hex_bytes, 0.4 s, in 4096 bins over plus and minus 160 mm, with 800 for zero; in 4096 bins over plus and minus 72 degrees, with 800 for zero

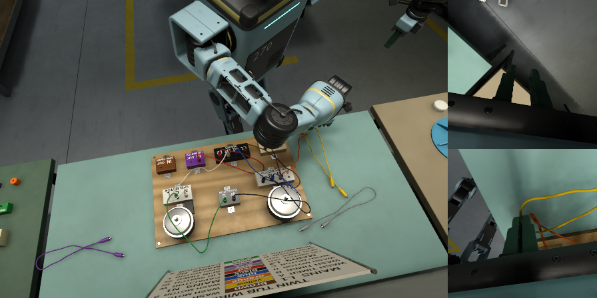R 301 875 570, -18 98 -3, 18 0 -98, 3. L 586 682 806, -11 99 11, 72 1 69, 23. Base. Camera 916, -4 88 48, 100 5 0

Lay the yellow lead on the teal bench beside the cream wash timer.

84274697D800800800FF8800800800800800800CB3800800800
